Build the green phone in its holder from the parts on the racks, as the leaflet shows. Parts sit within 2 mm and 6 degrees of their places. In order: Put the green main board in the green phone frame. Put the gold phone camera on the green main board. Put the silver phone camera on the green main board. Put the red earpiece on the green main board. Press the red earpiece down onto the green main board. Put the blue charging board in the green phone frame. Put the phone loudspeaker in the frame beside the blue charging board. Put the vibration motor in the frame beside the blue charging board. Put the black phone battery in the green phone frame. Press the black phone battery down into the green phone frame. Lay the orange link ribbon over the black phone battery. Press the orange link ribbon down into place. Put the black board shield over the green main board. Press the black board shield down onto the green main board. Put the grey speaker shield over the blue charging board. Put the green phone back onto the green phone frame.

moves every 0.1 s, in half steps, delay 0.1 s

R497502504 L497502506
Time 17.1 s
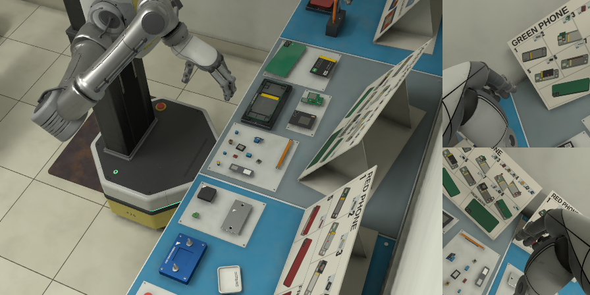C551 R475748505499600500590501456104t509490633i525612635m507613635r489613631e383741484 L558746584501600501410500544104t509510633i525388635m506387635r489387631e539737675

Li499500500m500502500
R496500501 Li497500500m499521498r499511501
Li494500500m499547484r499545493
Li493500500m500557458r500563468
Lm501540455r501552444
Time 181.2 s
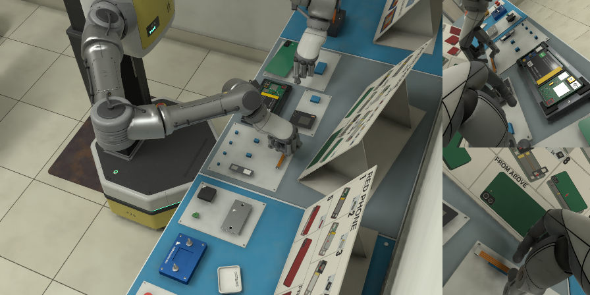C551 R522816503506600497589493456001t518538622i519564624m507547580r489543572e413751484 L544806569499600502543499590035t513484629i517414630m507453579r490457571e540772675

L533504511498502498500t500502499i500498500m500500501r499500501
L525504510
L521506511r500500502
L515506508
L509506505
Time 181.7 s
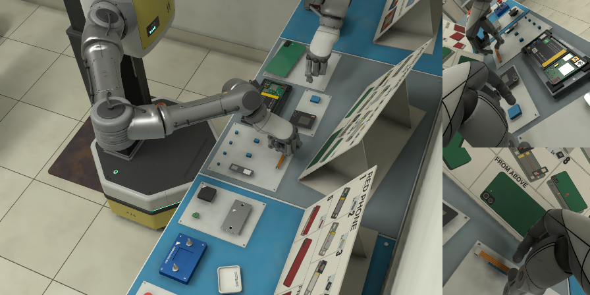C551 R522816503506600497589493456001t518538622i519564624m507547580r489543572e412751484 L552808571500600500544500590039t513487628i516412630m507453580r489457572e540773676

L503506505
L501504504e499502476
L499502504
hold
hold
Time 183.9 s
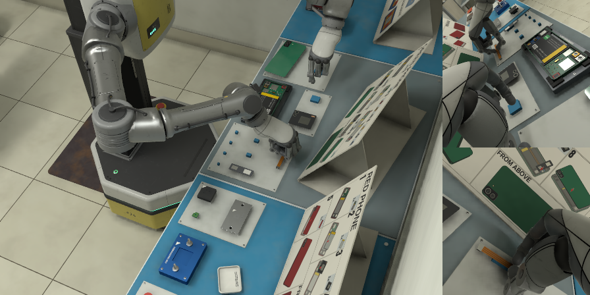C551 R522820503506600497589493456000t518542622i519560624m507547580r489543572e413754484 L554809571500600500544499590039t513487628i516412630m507453580r489457572e540773677

Rt500501500i500498499
Rt500504498i500495496m500500497r500500497
hold
Rt500505498i501494497m500500496r500500497
Rt500504499i501495499m500500497r500500497
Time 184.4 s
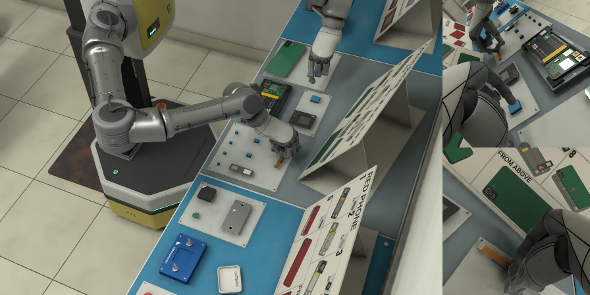C551 R523820503506600497589493456000t519544621i520557623m507547577r489543569e413754484 L554809571500600500544499590039t513487628i516412630m507453580r489457572e540773677

Rt500504499m500500497r500500497
Rt500504499m500500497r500500497
Rm500500497r500500497
Rm500500497r500501497
Rm500500497
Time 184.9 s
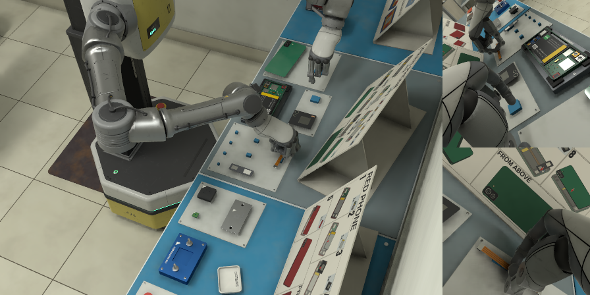C551 R523820503506600497589493456000t519544622i520556623m507547572r489544564e413754484 L554809571500600500544499590039t513487628i516412630m507453580r489457572e540773677

Rm500501498r500501499
Rr500502499
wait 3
R500500502
hold
R502500502
hold
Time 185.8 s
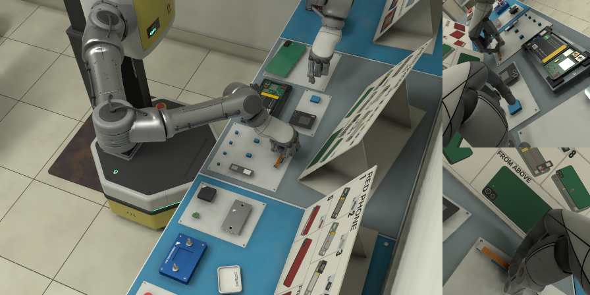C551 R523820503506600497589493456000t519544622i520556623m507548570r489546562e413754484 L554809571500600500544499590039t513487628i516412630m507453580r489457572e540773677

Rt500505499
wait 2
Ri501495497
R498500502
R498498502
Rt500505498i500495498
R497498504
hold
Rt500502498i500498498m500500502r500499502
Rt499497499i499504499m500498504r500499505
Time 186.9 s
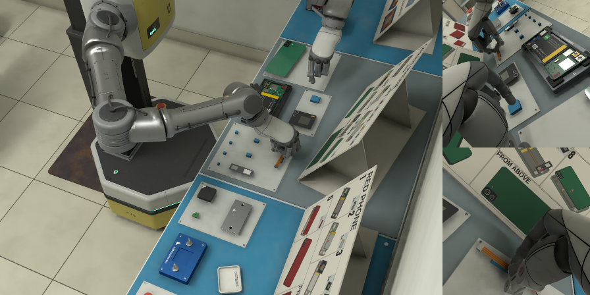C551 R523819503506600497589493456000t519544622i520556624m507548570r489546562e413754484 L554809571500600500544499590039t513487628i516412630m507453580r489457572e540773677

Rt499493500i499508500m500499509r500499506
Rr500499506
Rr500499505
Rm500500502r500499503
hold
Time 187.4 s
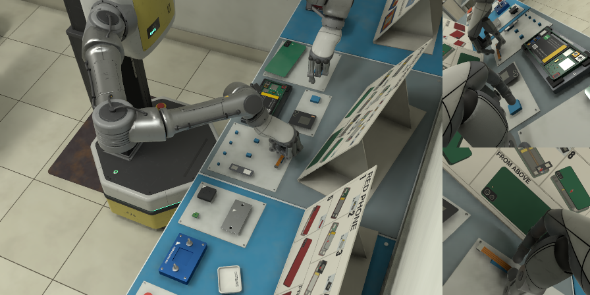C551 R523819503506600497589493456002t518538622i519564624m507547579r489544570e413754484 L554809571500600500544499590039t513487628i516412630m507453580r489457572e540773677

hold
R495500503500500498500
R495502505499500496500
R495502505
R497504504
hold
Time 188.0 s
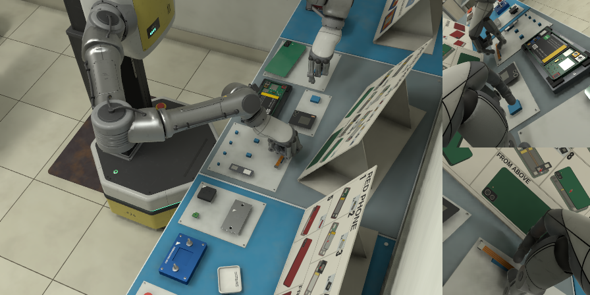C551 R523819503508600496589491456002t518537622i519565624m507547580r489544571e412754483 L554809571500600500544499590039t513487628i516412630m507453580r489457572e540773677

R497502504
hold
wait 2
Rt500503500i500496500
Rt501505500i501495500
Ri501495500
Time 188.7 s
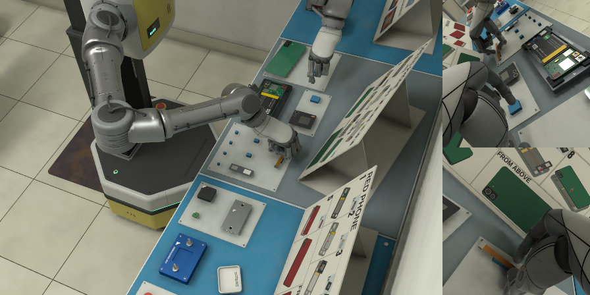C551 R522820503508600496589491456000t518539622i519563624m507547580r489544571e412754483 L554809571500600500544499590039t513487628i516412630m507453580r489457572e540773677

Rt501505500i501495500
Rt500501500i500499500
Rt500503499i500497498m499500499r500500499
Rt500505498i500495497m500500497r500500497
Ri501495497m500500496
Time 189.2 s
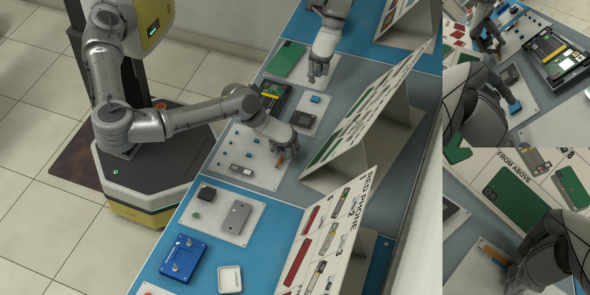C551 R522820503508600496589491456000t518542623i519559624m507547579r489544571e412754483 L554809571500600500544499590039t513487628i516412630m507453580r489457572e540773677

Ri501495498r500500497
Rm500500497r500500497
Rm500500497r500500497
hold
Rm500500497r500501497
hold
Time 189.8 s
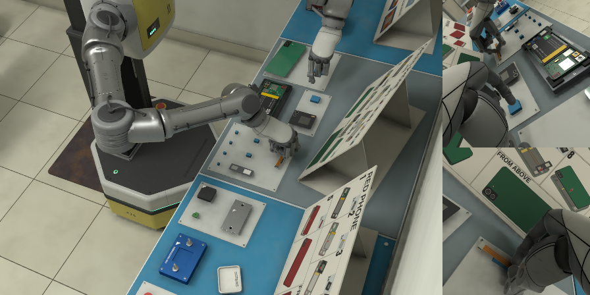C551 R522820503508600496589491456000t518542622i519558624m507547573r490544565e412754483 L554809571500600500544499590039t513487628i516412630m507453580r489457572e540773677

hold
Rm500501498r500501498
R499496504
R499492504
R497492504
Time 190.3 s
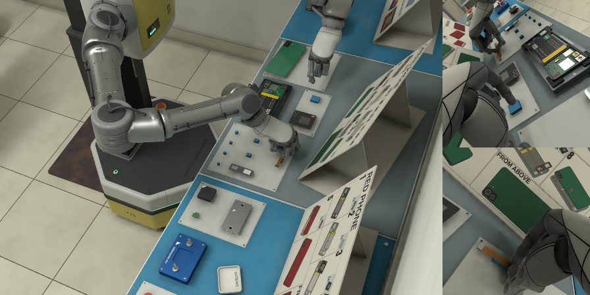C551 R523819503508600496589491456000t518543622i519558624m507548570r489546562e412754483 L554809571500600500544499590039t513487628i516412630m507453580r489457572e540773677

hold
hold
hold
R500496502
R499492504
R497490504
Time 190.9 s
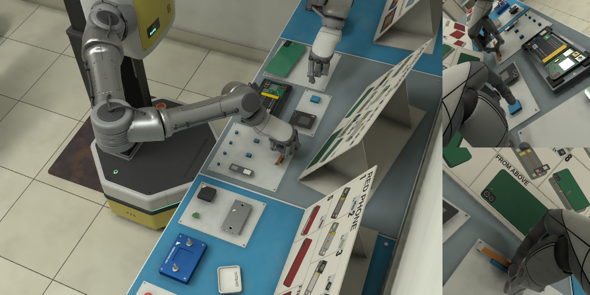C551 R523818503508600496589491456000t518543622i520558624m507548570r489546562e412753483 L554809571500600500544499590039t513487628i516412630m507453580r489457572e540773677

R497488506
R497486508
R496486512
R495486520
R494486527502498500500
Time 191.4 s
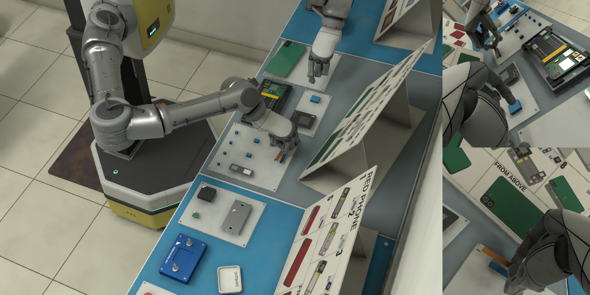C551 R522815504508600496589491456000t518543622i520558624m507548570r489546562e412752484 L554809571500600500544499590039t513487628i516412630m507453580r489457572e540773677

R490488541504498499500
R487490551504498499500
R488494557504498499500
R488496559504498499500
R488498559504496499500
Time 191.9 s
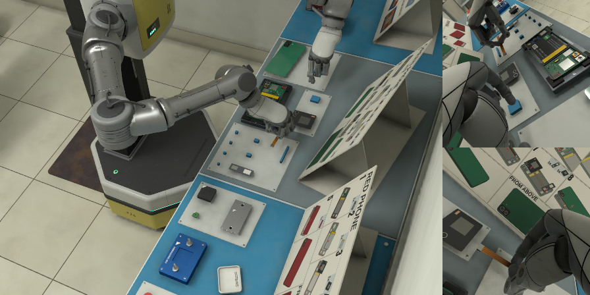C551 R520812516509600500590491457000t518543622i520558624m507548570r489546562e413751484 L554809571500600500544499590039t513487628i516412630m507453580r489457572e540773677

R488500557
R486500557504498499500
R486500559504498499500
R486502557504498499500
R488504557504496499500
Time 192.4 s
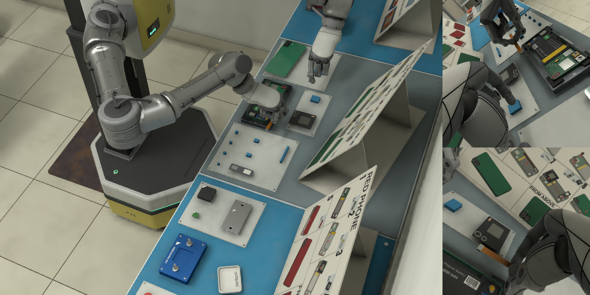C551 R517812531511599503591491459000t518543622i520558624m507548570r489546562e417752485 L554809571500600500544499590039t513487628i516412630m507453580r489457572e540773677

R488506557504496499500
R488506555504498499500
R489506547504498499500
R491506537
R492508529
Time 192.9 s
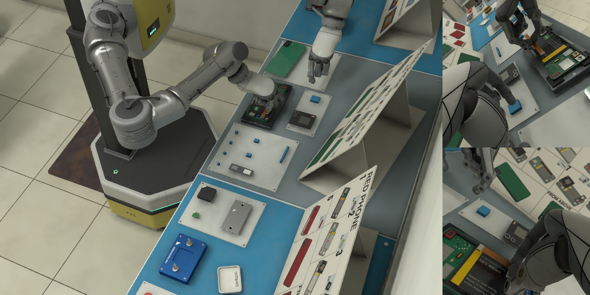C551 R514813545513599507592491461000t518543622i520558624m507548570r489546562e423754486 L554809571500600500544499590039t513487628i516412630m507453580r489457572e540773677

R495510523
R495510520
R496510514
R499508508
R499506506
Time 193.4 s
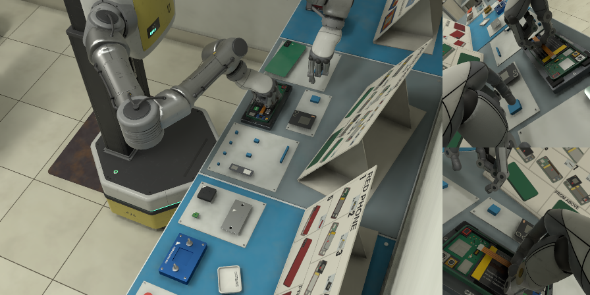C551 R514815549513599507592491461000t518543622i520558624m507548570r489546562e427756488 L554809571500600500544499590039t513487628i516412630m507453580r489457572e540773677

hold
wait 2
R495502503
R495504503500498498500
R495506503
hold
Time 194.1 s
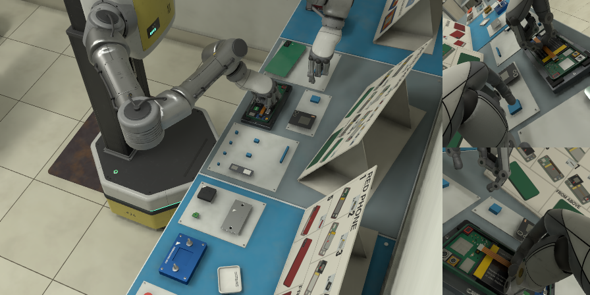C551 R514816550513599508592491461000t518543622i520558624m507548570r489546562e427757488 L554809571500600500544500590039t513487628i516412630m507453580r489457572e540773677

R497504504
hold
hold
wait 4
Rt501505498i501496498
Rt500503499i500498499m500500502r500499502
